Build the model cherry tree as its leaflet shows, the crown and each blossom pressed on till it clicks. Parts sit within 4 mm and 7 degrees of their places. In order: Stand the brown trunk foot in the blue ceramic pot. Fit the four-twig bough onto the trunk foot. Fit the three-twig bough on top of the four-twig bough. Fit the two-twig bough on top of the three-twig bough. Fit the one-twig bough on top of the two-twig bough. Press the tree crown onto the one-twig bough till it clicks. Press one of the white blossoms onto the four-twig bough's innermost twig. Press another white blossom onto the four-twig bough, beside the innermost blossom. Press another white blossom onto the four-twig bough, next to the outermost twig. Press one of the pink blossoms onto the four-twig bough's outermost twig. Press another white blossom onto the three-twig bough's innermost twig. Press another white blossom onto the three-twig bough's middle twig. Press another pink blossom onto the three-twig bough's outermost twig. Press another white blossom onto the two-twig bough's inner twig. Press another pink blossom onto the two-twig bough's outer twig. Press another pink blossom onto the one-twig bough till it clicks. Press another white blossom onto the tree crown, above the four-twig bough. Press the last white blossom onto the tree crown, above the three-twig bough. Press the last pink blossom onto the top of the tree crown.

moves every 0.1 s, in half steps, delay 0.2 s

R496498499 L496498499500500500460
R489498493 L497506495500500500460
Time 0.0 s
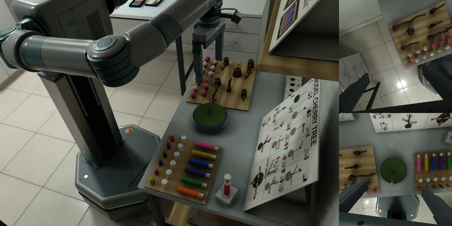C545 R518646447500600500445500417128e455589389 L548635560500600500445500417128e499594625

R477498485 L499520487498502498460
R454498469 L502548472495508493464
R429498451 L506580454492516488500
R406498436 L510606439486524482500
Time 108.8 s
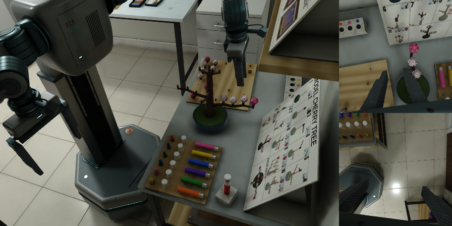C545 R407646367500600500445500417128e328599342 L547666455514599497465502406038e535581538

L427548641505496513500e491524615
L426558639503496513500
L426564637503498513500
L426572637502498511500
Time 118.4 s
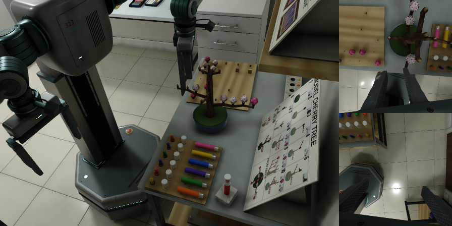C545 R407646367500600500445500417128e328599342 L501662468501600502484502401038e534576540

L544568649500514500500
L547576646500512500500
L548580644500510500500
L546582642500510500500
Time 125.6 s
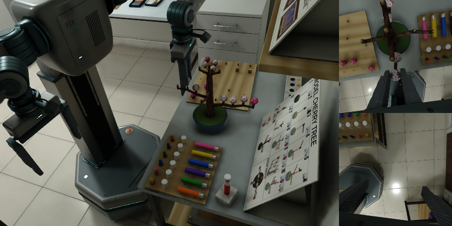C545 R407646367500600500445500417128e328599342 L498666458501600500464501407025e534580532

L499512504
L499508504
hold
hold
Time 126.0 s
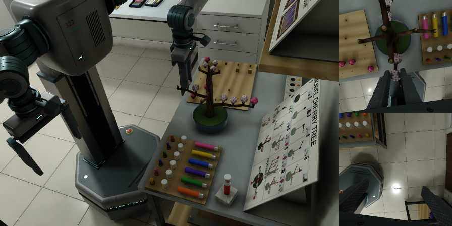C545 R407646367500600500445500417128e328599342 L497669458500600500464500407025e535582532

hold
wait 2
L498506502
L498512502498500498500
L497516503497500495500
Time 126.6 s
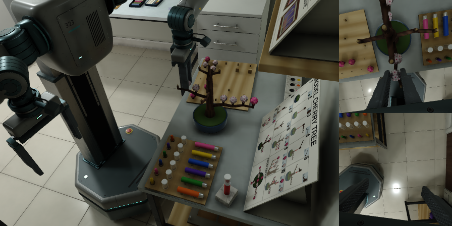C545 R407646367500600500445500417128e328599342 L497669458501600500464500407025e535582532

L499516504
L499520504497500495500
L499522504
L499522504498500498500
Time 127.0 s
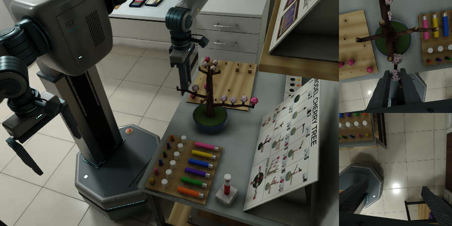C545 R407646367500600500445500417128e328599342 L497670458503600499464500407025e535583531

L501518504
L502510502502500502500
L503498503505500507500
L503490503505500507500
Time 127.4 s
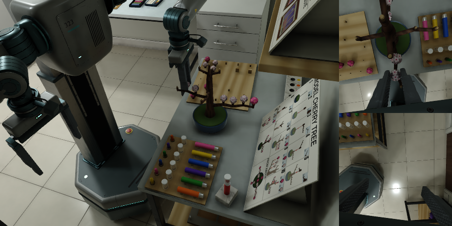C545 R407646367500600500445500417128e329599342 L497671458505600498464500407025e535583531

L503484503503500507500
L502484502
hold
hold
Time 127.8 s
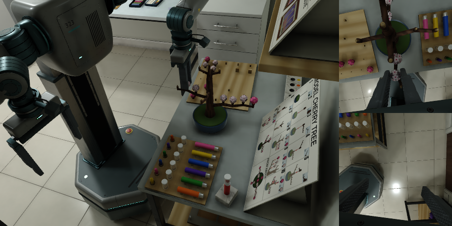C545 R407646367500600500445500417128e329599342 L497670458501600500464500407025e535583532

hold
L497494503500500500513
hold
hold
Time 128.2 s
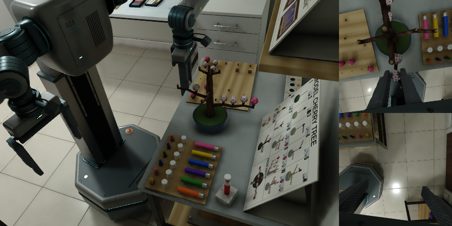C545 R407646367500600500445500417128e328599342 L498669458500600500464500407027e535583532

L500498502
L502494502
L502482502
L501466506
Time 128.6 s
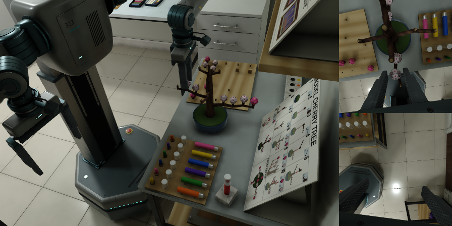C545 R407646367500600500445500417128e328599342 L497668458500600500464500407038e535582532

L501454513e495468515
L504452530
L509456553500498500500
L512478576500496500500
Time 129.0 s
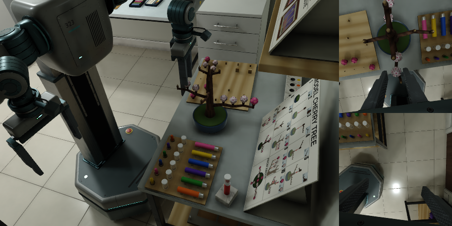C545 R407646367500600500445500417128e328599342 L498663459500600500464500407038e534580533

L513506587500494500500
L512546591
L511586587500496500500
L510618576500496500500
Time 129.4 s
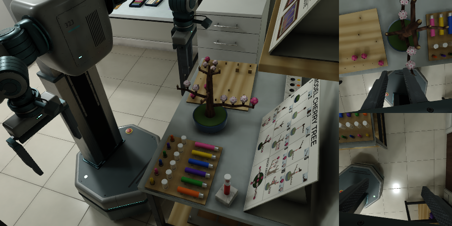C545 R407646367500600500445500417128e328599342 L499660471500600500466500406038e534577545

L510634564e509584549
L507630549e507582532
L506616536500498500500e504570517
L503590523
